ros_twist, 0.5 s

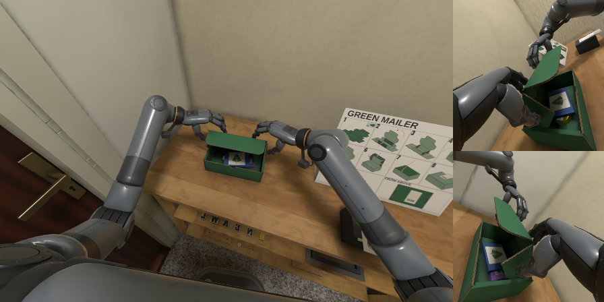R 566 -65 157, 25 41 -88, 52 71 48, 61, tips 17 7 124, 27 85 125, 6 84 125, -16 82 121. L 588 126 154, 12 -44 -89, -33 83 -45, 63, tips 17 -8 124, 28 -91 125, 6 -85 124, -16 -84 121. Base. Head 8 50. Camera 126 11 617, 64 9 -77, 14 -99 0

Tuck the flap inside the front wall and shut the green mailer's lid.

right_twist: {linear: {x: 0.016, y: -0.018, z: 0.127}, angular: {x: -0.19, y: 0.37, z: -0.27}}
right_gripper: {position: 0.070}
right_thumb: {thumb_x: -0.001, thumb_y: -0.011, thumb_z: 0.000}
right_index: {index_x: 0.001, index_y: 0.014, index_z: 0.000}
right_middle: {middle_x: 0.000, middle_y: 0.017, middle_z: 0.000}
right_ring: {ring_x: 0.000, ring_y: 0.016, ring_z: 0.000}
left_twist: {linear: {x: 0.104, y: 0.031, z: 0.067}, angular: {x: 0.43, y: 0.15, z: -0.05}}
left_gripper: {position: 0.078}
left_thumb: {thumb_x: 0.000, thumb_y: 0.018, thumb_z: 0.000}
left_index: {index_x: 0.002, index_y: -0.015, index_z: 0.000}
left_middle: {middle_x: 0.000, middle_y: -0.021, middle_z: 0.002}
left_ring: {ring_x: 0.000, ring_y: -0.020, ring_z: 0.000}
cmd_vel: {linear: {x: 0.000, y: 0.000}, angular: {z: 0.000}}
head: {pan: 0.00, tilt: 0.00}
